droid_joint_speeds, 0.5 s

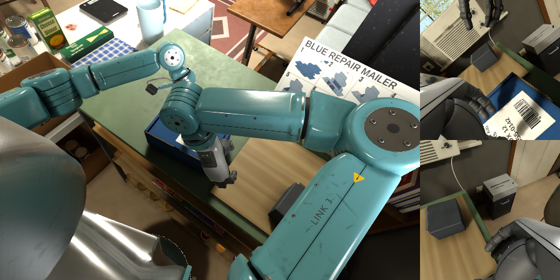R joints 115 29 -107 126 102 -100 -93, 365 -197 213, 59 -29 -75, -80 -34 -49, 47, tips 15 16 124, 21 78 125, 4 77 125. L joints 74 2 -66 57 91 -75 -56, 501 -68 112, -4 -2 -100, 21 98 -3, 41, tips 15 -19 124, 21 -75 126, 4 -75 126. Torso joints 334. Base. Camera 108 -182 720, 50 9 -86, 32 -94 9

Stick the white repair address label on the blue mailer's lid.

[-0.01, 0.00, -0.01, -0.02, -0.01, 0.00, -0.02, 0.51, 0.000, 0.000, 0.000, 0.000, 0.000, 0.000, 0.000, 0.000, 0.000, 0.12, -0.27, -0.18, -0.72, 0.29, 0.04, -0.43, 0.57, 0.000, 0.000, 0.000, 0.000, 0.000, 0.000, 0.000, 0.000, 0.000, 0.000, 0.000, 0.000, 0.000]
